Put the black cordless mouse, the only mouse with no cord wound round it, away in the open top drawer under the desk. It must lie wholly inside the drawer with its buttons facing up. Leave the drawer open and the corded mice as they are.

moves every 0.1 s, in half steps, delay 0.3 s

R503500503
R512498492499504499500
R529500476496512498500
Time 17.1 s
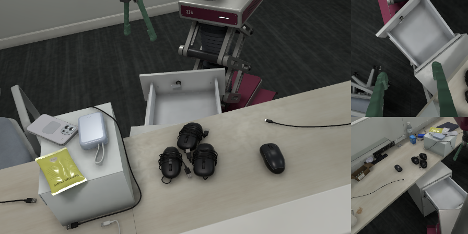C543 R453639501500600500585500448096e499519558

R549502458494520500500
R563504445493526498500
R569504437493530495500
R577506430492534494500
R581508426490538492500
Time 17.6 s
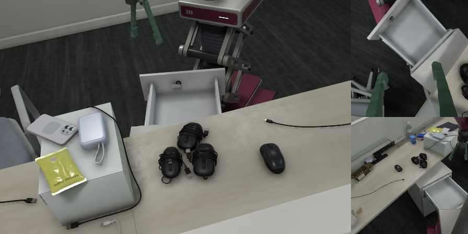C543 R460640494501600497579497438096e502519556

R583508424490538492500
R581508426490538492500
R581510426489540491500
R581510426489542491500
R578510426489542488500
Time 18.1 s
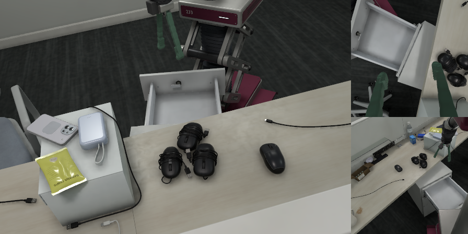C543 R481643473504599489553488416096e510522548

R580512424489544485500
R580514424489544485500
R580516427491546484500
R581516426489548483500
R578518426490548480500
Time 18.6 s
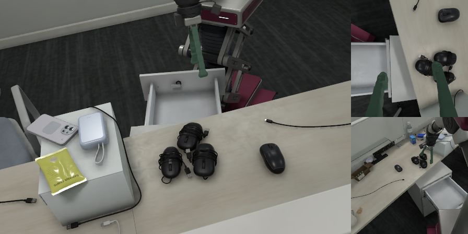C543 R503646451508597478513477404096e521529538

R576520426491550478500
R574522427490552477500
R574522430490552474500
R568524435491552473500
R562526438493552471500
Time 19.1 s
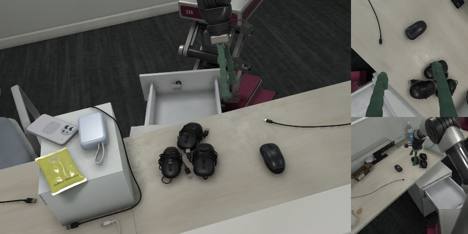C543 R524652429513593466464472411096e532539528

R558528442491550470500
R552526447491548470500
R542524457493544471500
R533522465495536474500
R524516476495528480500
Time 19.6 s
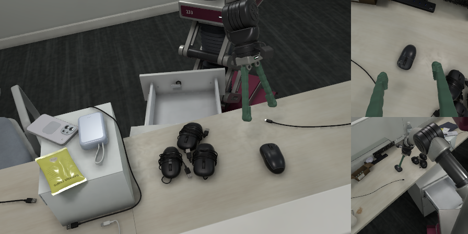C543 R541659411517587453421483441096e542552519

R515510484496520484500
R510506493496512490500
hold
hold
hold
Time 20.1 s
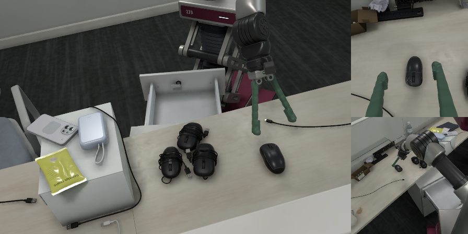C543 R549665402519581445406500467096e544561515

hold
hold
hold
R500496506
hold
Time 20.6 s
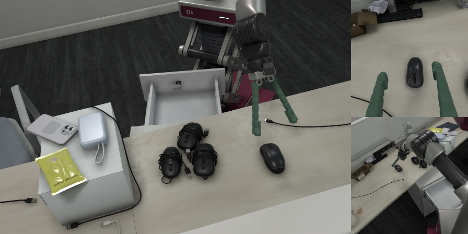C543 R549665402519581445406500467096e544561515

hold
hold
R499516496
R498536489
R497554481
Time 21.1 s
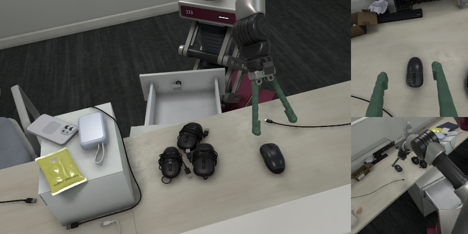C543 R548665402519581445406500467096e544560515

R498560480499498499500
R498562483
R499560487499500499495
R503550492
R502538496499500499494
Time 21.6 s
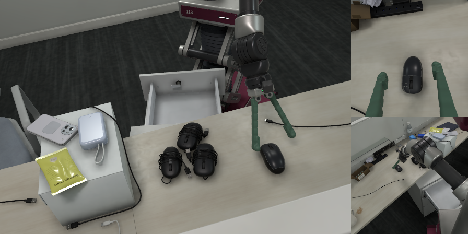C543 R548679397520581445406500466096e542575509

R499522499
R499512501
R500504503
hold
hold
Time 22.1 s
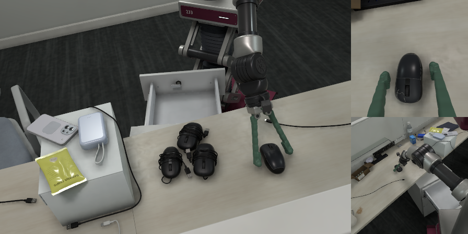C543 R548689394521581445406501466086e541584506

R500496506499500501460
R500498506499500501460
R500498506500500500460
R500498506500502500460
R498496504500502500490
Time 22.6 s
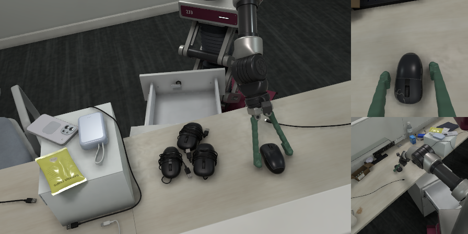C543 R548689394520581445406500466078e541585506

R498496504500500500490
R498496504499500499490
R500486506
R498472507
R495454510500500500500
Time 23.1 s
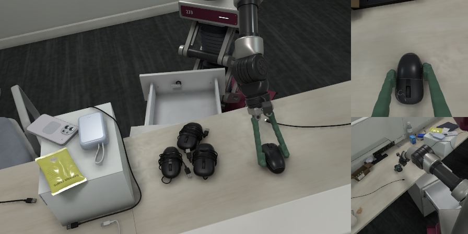C543 R548689394520581445406500466058e542585506

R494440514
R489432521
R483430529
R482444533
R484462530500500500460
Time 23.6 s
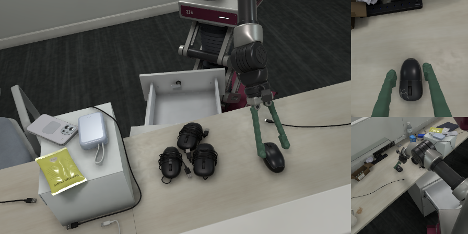C543 R547679396520581445406501466058e542577508

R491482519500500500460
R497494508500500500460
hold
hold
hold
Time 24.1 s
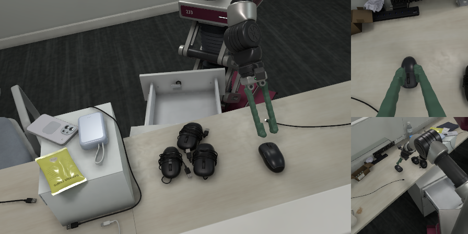C543 R544668402520581444406500466004e539562513

R503502503500500500540
R507506502500500500540
R508508500500502500540
R506508500500502500540
R506506500500502500540
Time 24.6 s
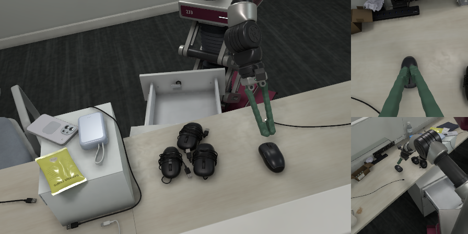C543 R544669402520581445406500466006e539563513

R504504502499502501540
hold
hold
R500498503
hold
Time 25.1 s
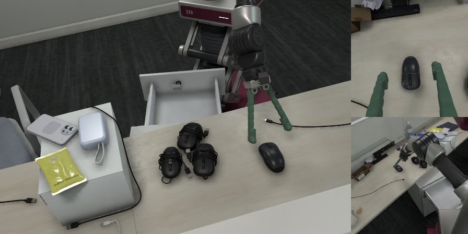C543 R546671401519581445405500467096e541565512

R501500501
R503512497
R505526493499500499500
R506538489
R505544487499500499500
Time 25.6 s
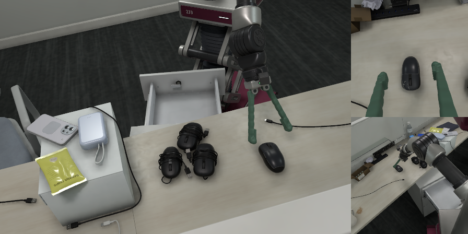C543 R546672400519581445405500468096e542566512

R505548487
R505546490499500499496
R503538494
R501528499500500500491
R500518500
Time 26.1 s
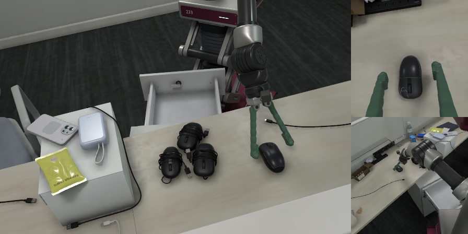C543 R547685396520581445406501467095e541579507

R501508501
R500502506497500500500
R500498506
hold
R498498504500500500460
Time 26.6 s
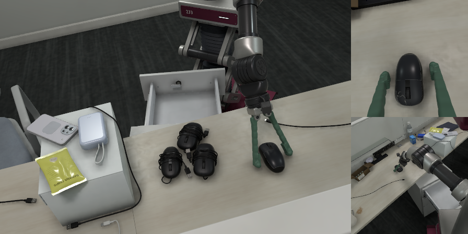C543 R548690395520581445406501467086e541585506

R498498504500500500460
R500496506500500500460
R504500507499500499460
R503500506499500499490
R500500506501500499490
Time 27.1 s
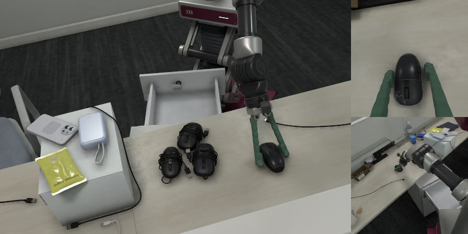C543 R547689395520581445406500467058e541584506

R498500504500500500490
hold
hold
R498492504
R498480504
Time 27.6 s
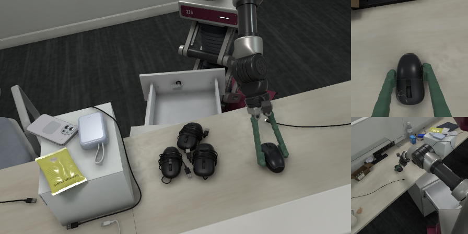C543 R548689395520581444406500467057e541584506

R497458508
R495440513
R489428521
R483426529
R480438535
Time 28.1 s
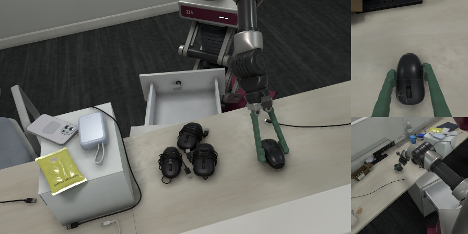C543 R548684395520581444406500466057e541581507

R480458532
R491478519
hold
hold
hold
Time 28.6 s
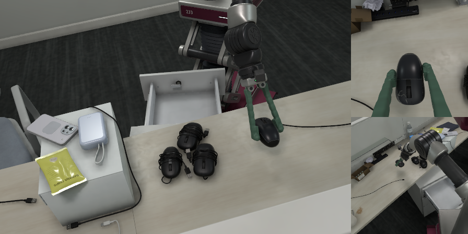C543 R543669402520580444406500467057e538563513

R486494526500496500500
R475492550500492500500
R464488568499488499500
R461490579500486497500
R458492590500484497500
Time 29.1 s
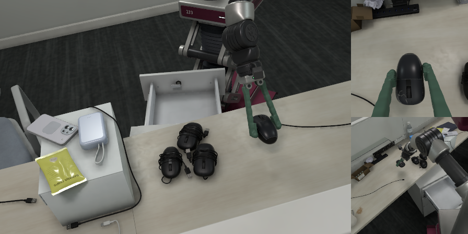C543 R542668406520581445406500465057e537560514

R455492598501484499500
R454498604501484499500
R456506606503482497500
R454514604502482496500
R453520603500482497500
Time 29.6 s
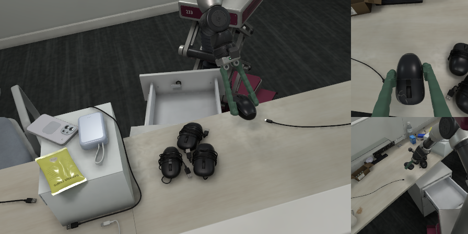C543 R531666429527581448412499453057e511547523

R453528600500484497500
R455536598500484497500
R453546594500484497500
R451554591501484499500
R454562583501484499500
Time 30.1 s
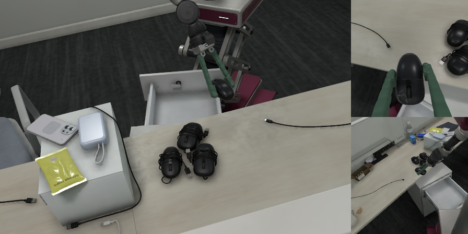C543 R518670455535581453420500439057e479546538

R454568577501484499500
R456574573501486499500
R456578567500488500500
R459582562500492500500
R461586558500496500500
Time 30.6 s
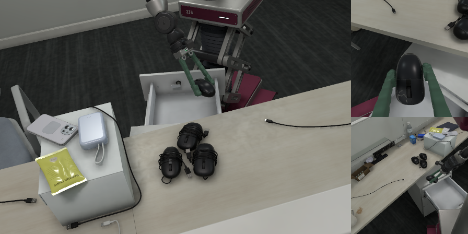C543 R504686478543581459431500428057e456558550

R464588555
R464590552
R468592548
R471590545
R476580541
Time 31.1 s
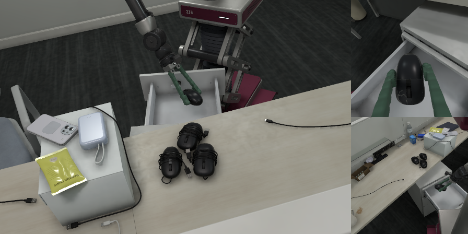C543 R492712495546580461435501424057e438584562

R480568537
R486556532
R490544525
R494530517
R498520513
